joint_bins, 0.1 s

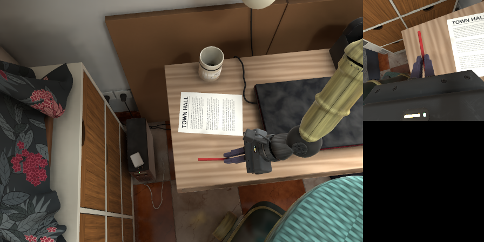R joints -41 68 24 137 -34 -36 129, 94 376 67, -42 52 -74, 77 63 0, 7. Torso joints 735. Camera -126 360 841, 27 24 -93, 63 -78 -2

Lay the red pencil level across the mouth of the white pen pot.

129 117 131 130 136 126 138 0 126
